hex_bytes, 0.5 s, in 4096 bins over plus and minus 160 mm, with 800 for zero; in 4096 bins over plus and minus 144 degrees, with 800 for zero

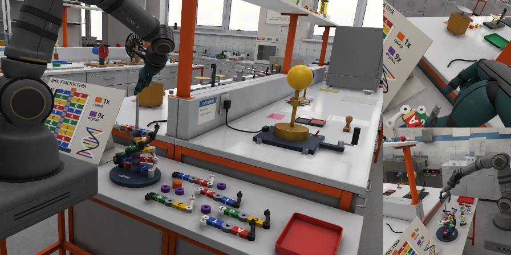R -157 183 1047, -42 91 5, 12 0 99, 25, tips 12 13 104, 12 65 105, 6 36 62. Base. Camera 487, 2 27 96, 100 -7 0

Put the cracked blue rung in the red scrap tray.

625800C08800800800ADF800800800800800800800800800800800800
